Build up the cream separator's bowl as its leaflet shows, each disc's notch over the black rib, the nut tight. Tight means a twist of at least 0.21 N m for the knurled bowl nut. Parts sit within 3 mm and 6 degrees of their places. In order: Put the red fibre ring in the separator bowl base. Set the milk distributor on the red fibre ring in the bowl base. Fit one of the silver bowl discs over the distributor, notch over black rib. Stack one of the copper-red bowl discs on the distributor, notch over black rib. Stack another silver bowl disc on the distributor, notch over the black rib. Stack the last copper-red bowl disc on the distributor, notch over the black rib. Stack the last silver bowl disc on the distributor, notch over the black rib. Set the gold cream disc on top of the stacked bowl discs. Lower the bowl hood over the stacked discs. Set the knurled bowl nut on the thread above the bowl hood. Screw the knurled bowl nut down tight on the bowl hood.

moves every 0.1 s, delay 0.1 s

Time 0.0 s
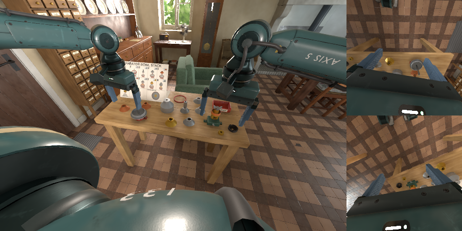C542 R535565320500600500408500540110e595520274 L452568344501600500408501540110e392503300 E524542

hold
B501501501
B505504503
B511509506
B517514509
B522518512
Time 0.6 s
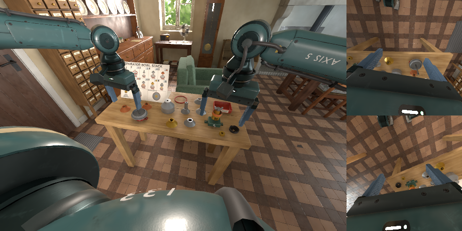C542 R535564320500600500408500540110e595520275 L452568344501600501408500540110e391503300 E524542

B527522515
B531526517
B535530519
B538533521
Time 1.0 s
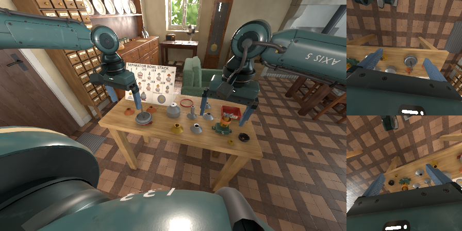C542 R535564320500600500408500540110e595520275 L452568344501600500408500540110e391503300 E524542

B541535523
B544537525
B546539526
B546540526
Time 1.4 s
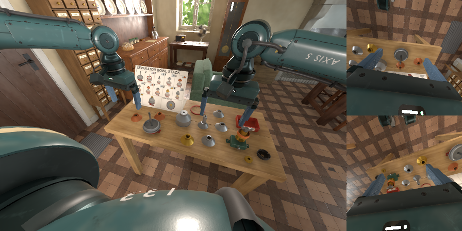C542 R535564320500600500408500540110e595520275 L452568344501600500408500540110e392503300 E524542

B547540527
B547540527
B546540526
B545539525
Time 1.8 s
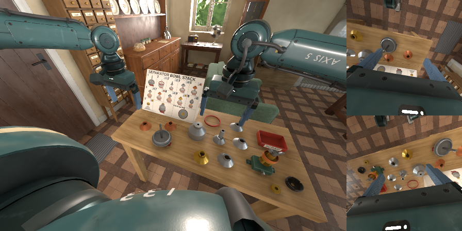C542 R535564320500600500408500540110e595520274 L452568344501600500408501540110e392503300 E524542

B543537524
B541534523
B537531521
B534528519
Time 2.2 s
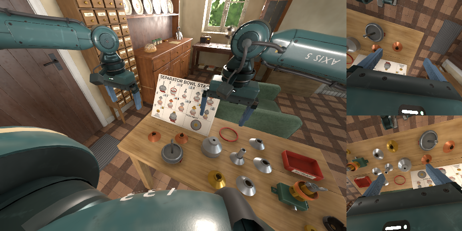C542 R535565320500600500408500540110e595520274 L452568344501600500408501540110e392503300 E524542

B530526517
B526522514
B521517512
B516513509
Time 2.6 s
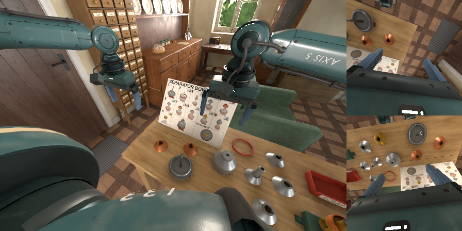C543 R535565320500600500408500540110e595519274 L452568344501600500408501540110e392503299 E524542

B510508506
B505504502
hold
hold
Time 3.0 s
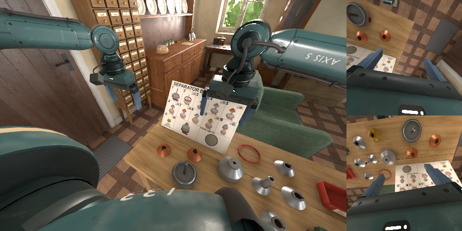C543 R535565320500600500408500540110e595519274 L452568344501600500408501540110e392503299 E524542

hold
hold
E499500
E486505
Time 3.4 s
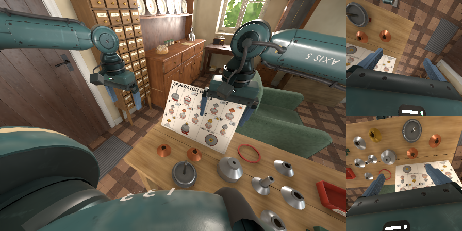C542 R535565320500600500408500540110e595520274 L452568344501600500408501540110e392503300 E524542

E459513
E430522
E413527
E419526
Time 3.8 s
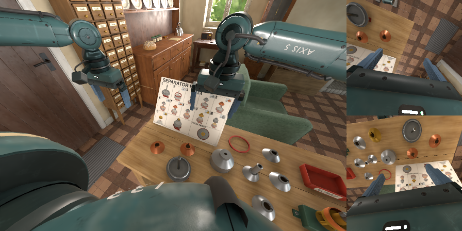C545 R524564324500600500404500528110e589519287 L438567338501600500404501528110e384502286 E517545

E445518
hold
hold
hold
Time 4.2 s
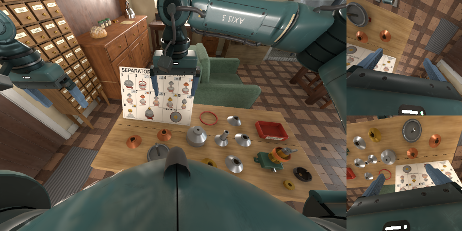C550 R497562329500600500400500501110e570517311 L411566319501600501400501501110e373501254 E501550

hold
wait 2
R506506504500503500500
R513513508499507500500
R524524516499514500500
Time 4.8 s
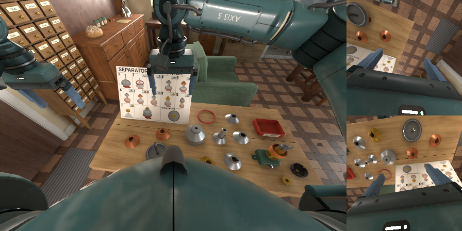C550 R497563329500600500400500501110e570518312 L410566318501600501400501500110e373501253 E500550

R533532522499519500500
R538538525498522500500
R540540526498524501500
R541541527498524501500
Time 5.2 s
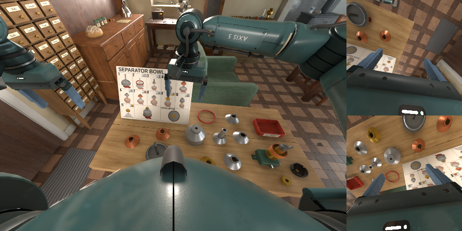C550 R509575338499600498403500526110e579525311 L410566318501600501400501500110e373501253 E500550

R541541528499524500500
R540540527499524500500
R540540527499524501500
R541541527499524501500
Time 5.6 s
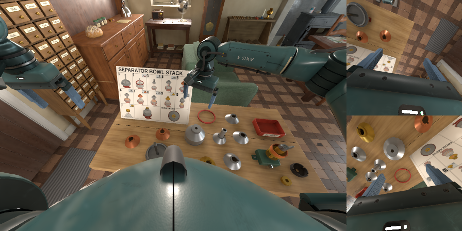C550 R526592349497600496418500558110e589534308 L410566318501600501400501500110e373501252 E500550

R541541528499523501500
R540541527499523501500
R539541527500524501500
R536542525500524501500
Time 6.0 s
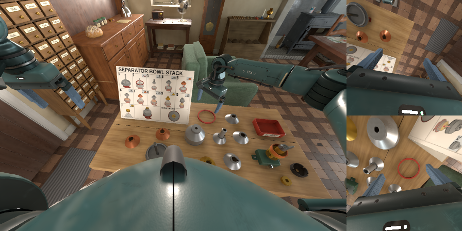C550 R543609361494600495443501582110e593543306 L410566318501600501400501500110e373501252 E500550

R531541521500522501500
R519533514500517501500
R509523507500511501500
R502512503501505501500
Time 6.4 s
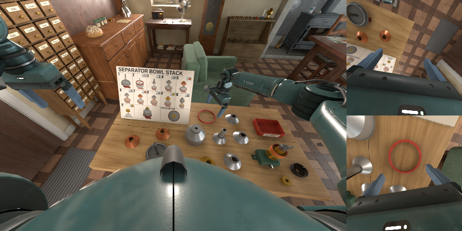C550 R556626370491599496471501596110e590551305 L410566318501600501400501500110e373501252 E500550

hold
hold
hold
hold
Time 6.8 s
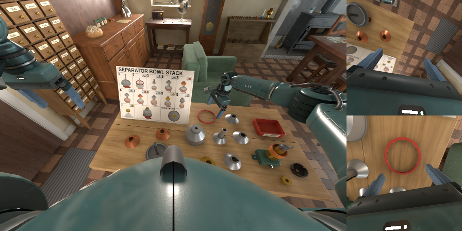C550 R556629371489599498475500597110e590553305 L410566318501600501400501500110e373501253 E500550

R500504500
R500509501
R499516501
R499520500500500499500
R498520500
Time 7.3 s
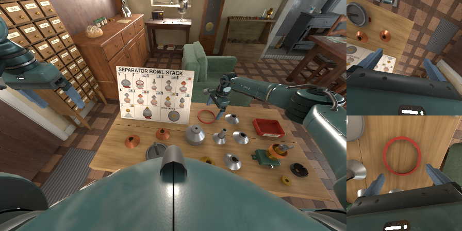C550 R556633371489599498475500597110e588555306 L410566318501600501400501500110e373501253 E500550

R497516499
R498512499
R499508500
R499504500
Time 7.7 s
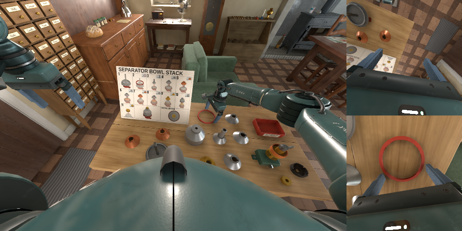C550 R555640371490600498476500597110e585558306 L410566318501600501400501500110e373501253 E500550

hold
hold
R500500500500500500492
hold
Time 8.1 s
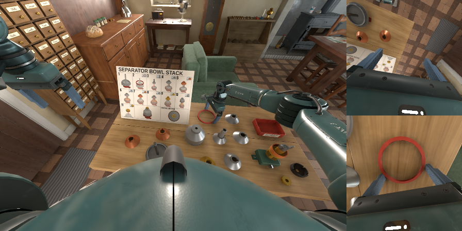C550 R555641371490600498475500597110e585559306 L410566318501600501400501500110e373501253 E500550

hold
hold
hold
hold
R500491500
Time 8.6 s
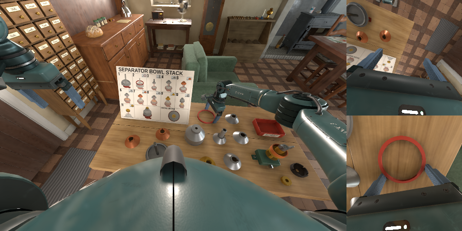C550 R555641371490600498475500597105e585559306 L410566318501600501400501500110e373501253 E500550

R499479499
R495461496e517476498
R488450490e520470497
R477446481e520470495
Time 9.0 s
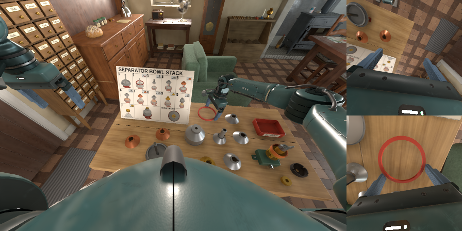C550 R553630370490600498475499597105e588554306 L410566318501600501400501500110e373501252 E500550

R468451472e516475495
R460461465499499501500e510479497
R454472460
R451481457
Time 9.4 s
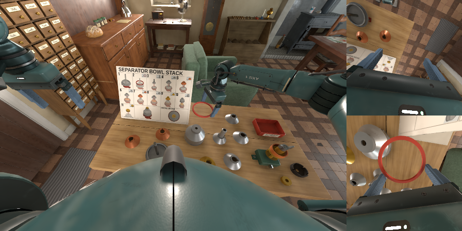C550 R540611357490599498475500597105e595543304 L410566318501600501400501500110e373501253 E500550

R450485457
R450486456
R449486456500499500500
R450486456
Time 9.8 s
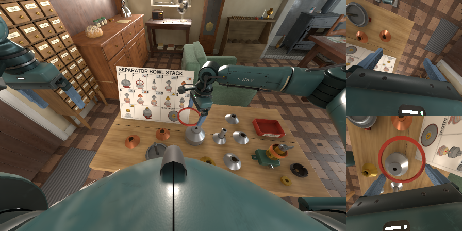C550 R519604339490599497475500597105e593540306 L410566318501600501400501500110e373501253 E500550

R450486456
R450486456
R451487457e461493514
R453495459e459496512
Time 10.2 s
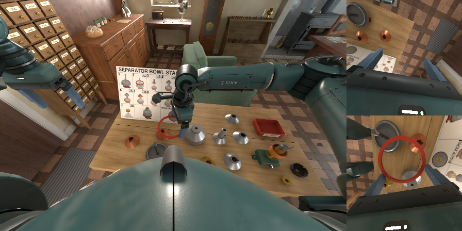C550 R499599320491600498474500597105e580537311 L410566318500600501400501500110e373501253 E500550

R458505463499499501500e460500509
R473522476e472511505 Le500501501
R488536489
R497543497
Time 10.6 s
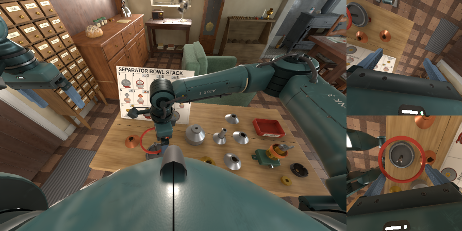C550 R484604307491600497473501596105e565537315 L410566318501600501400501500110e373501253 E500550

R500539499
R500529500
R500519500
R500509500
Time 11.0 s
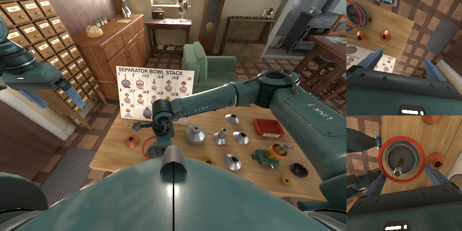C550 R484618307490599497473501596105e563547314 L410566318501600501400501500110e373501253 E500550

hold
hold
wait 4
R501502500
R502505499
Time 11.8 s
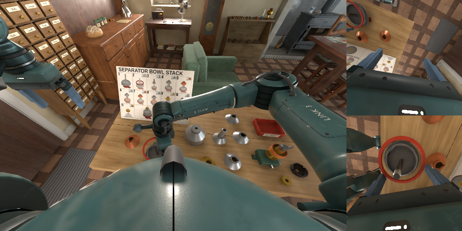C550 R484619306490599497473500596105e563548314 L410566318501600501400501500110e373501253 E500550

R503510498
R503513498500500499500
R502515499
R500515499
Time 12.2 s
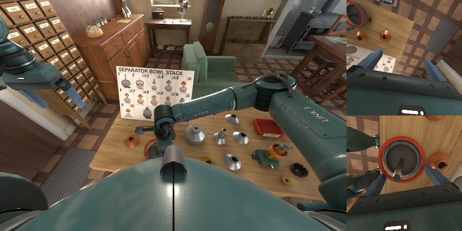C550 R485623306491600497473501596105e563550314 L410566318501600501400501500110e373501253 E500550

R500514499
R501514500
R500511500
R500507500
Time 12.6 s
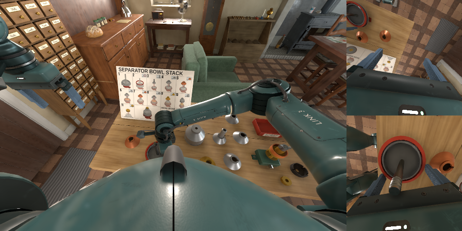C550 R485629306491600497473501596105e562553313 L410566318501600501400501500110e373501253 E500550

hold
R500501500
hold
hold
R500500500500500500505
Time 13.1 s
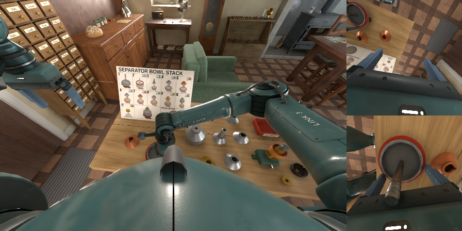C550 R485631306491600497473501596105e562554313 L410566318501600501400501500110e373501253 E500550

hold
hold
hold
R500496500
R500490500
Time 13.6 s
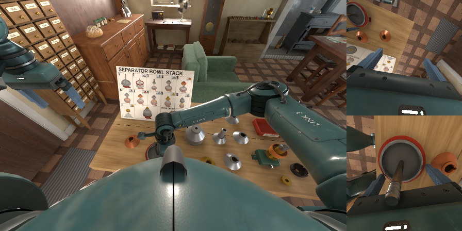C550 R485631306491600497473501596110e562554313 L410566318501600501400501500110e373501253 E500550

R500477500
R500463500
R501454501500501500500
R502449501
